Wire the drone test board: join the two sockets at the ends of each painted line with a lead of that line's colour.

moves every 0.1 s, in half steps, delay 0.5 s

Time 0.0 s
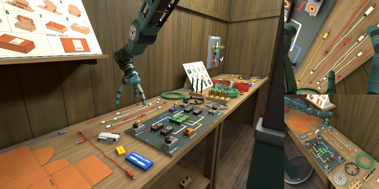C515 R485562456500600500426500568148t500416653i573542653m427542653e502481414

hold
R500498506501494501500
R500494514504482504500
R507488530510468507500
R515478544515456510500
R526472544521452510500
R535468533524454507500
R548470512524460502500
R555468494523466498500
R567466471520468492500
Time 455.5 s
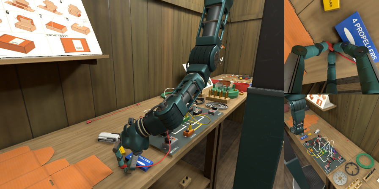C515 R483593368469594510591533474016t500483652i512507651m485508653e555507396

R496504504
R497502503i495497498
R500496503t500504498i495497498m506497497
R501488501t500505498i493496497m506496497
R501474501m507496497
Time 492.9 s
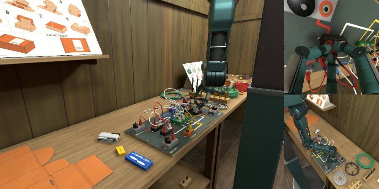C515 R588583481461588474428453450005t500490650i510506651m490506650e579528424

hold
hold
hold
R497510497
R500502500t500524483
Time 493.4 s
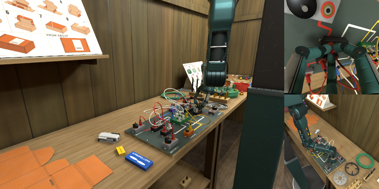C515 R588585481461588475427453449005t500491649i510506650m490506650e579528424

R500498500
R500496500t500519488i472484477m529483477
Rt500507496i489494494m511494494
Rt500500499i500500501m499500500
Rt500499500i501500500
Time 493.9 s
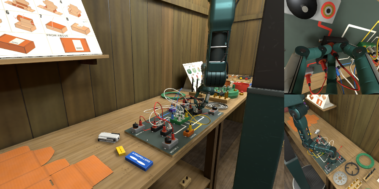C515 R588585481461588474427453449005t500491648i510506650m490506650e579528424

Rt500499499i501500499m499500499
Rt500500499
hold
hold
R500498500t500501499
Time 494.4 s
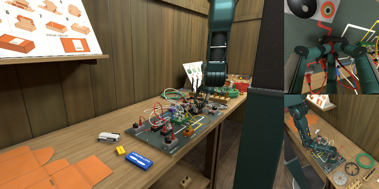C515 R588585481461588474427453450009t500489649i512507652m488507652e579528424

R500494500
R500490500t500502499
R500486500i499499499m501499500
R500486500
R500490500t500501500
Rt500501500
hold
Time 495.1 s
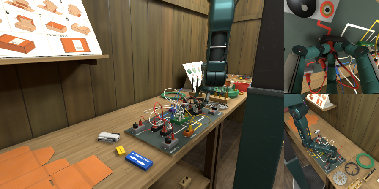C515 R588584481461588474428453450011t500488648i513507651m487507651e579528424

Ri500500501
hold
R500490500e499490499
R500474500e499472499
R500456500t500499501i501501500m498501500e499458499
R500448500t500496503i503502501m497502501e499454499
R500446500t500494503m496502501e500456500
